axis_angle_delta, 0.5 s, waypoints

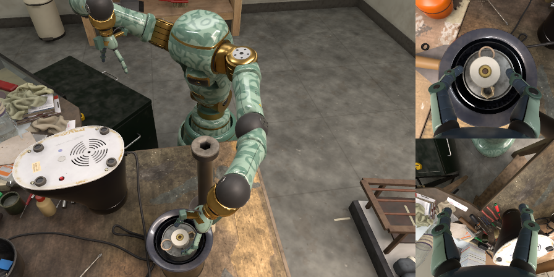R 352 -103 268, 0 0 -100, 0 100 0, 83, tips 0 -50 96, 0 49 97. L 604 355 143, 52 -39 -76, -60 -80 0, 55, tips 0 33 96, 0 -32 97. Camera 819 583 776, -56 -41 -72, -60 80 1

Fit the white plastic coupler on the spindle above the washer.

right position: 0.0 0.0 0.0
left position: -0.5 -0.3 6.8; rotation: 0.27 -0.94 0.19 0.2; gripper: 5.5; thumb: 0.0 0.0 0.0; index: 0.0 0.0 0.0
